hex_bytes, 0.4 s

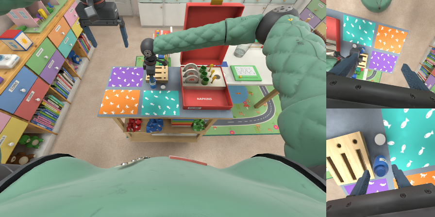R -68 602 566, 0 100 0, -1 0 -100, 55. L -200 293 448, 0 100 0, -100 0 0, 110. Base. Head 0 60. Camera 1455, 0 87 49, 100 0 0

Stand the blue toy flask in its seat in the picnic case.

7F380596B8008008007F7800800800800800800000800800800800800
